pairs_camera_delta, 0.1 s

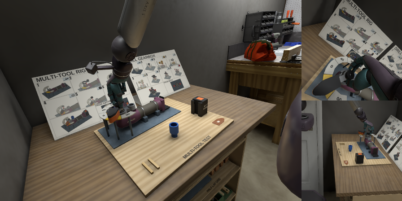R -131 11 592, 12 91 40, -60 -26 76, 28, tips 14 27 125, 24 70 126, 6 70 126, -10 40 66, -22 39 59. Base. Camera 373, -12 -91 -40

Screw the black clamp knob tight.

position x=+0 y=+0 z=+2 rotation rx=+3.0 ry=+23.5 rz=+10.8 grip=-17 thumb thumb_x=+2 thumb_y=+17 thumb_z=-5 index index_x=-1 index_y=-9 index_z=-2 middle middle_x=+0 middle_y=-10 middle_z=-3 ring ring_x=+0 ring_y=+0 ring_z=-3 little little_x=+1 little_y=+0 little_z=-2 | base forward=+0 left=+0 turn_left=+0.0
